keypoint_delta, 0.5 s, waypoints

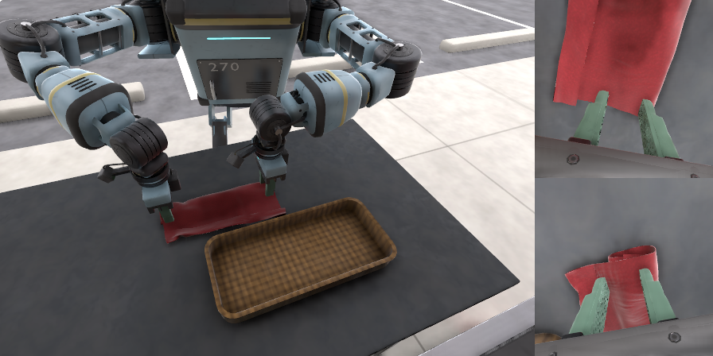R -224 510 384, -3 100 5, -34 -6 94, 35. L 8 510 467, -1 100 4, -33 -5 94, 35. Base. Camera 552, 1 72 69, 100 -2 0

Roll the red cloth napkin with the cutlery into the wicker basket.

R501528500496499514505500487 L499528499505500486497499513 B500500500
